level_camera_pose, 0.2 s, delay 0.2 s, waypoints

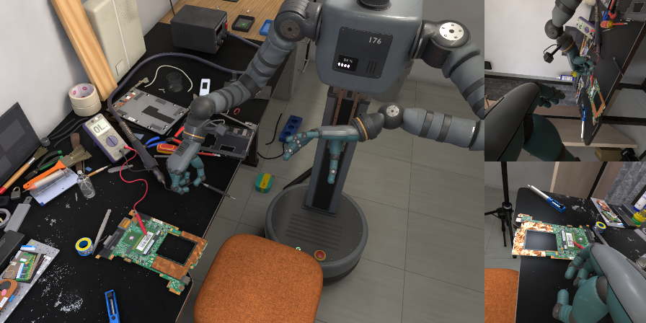R -131 844 666, 19 94 -27, -74 -4 -67, 8, tips 17 30 107, 18 63 107, 7 43 74, -10 40 66, -21 39 59. L 166 710 631, -47 67 -57, 88 28 -39, 96, tips 12 14 122, 21 -106 124, 4 -106 126, -13 -107 122, -38 -123 85. Camera 907, 1 74 67, 100 -1 0
R467711417519594473426496433008t500500500i500500500m500500500r500500500l500500500 L542677408453567443588528461096t500500500i500500500m500500500r500500500l500500500

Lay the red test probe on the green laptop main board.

R480715426524595478440497420008i500500501m500500499 Lt500501500i499500500r499501500
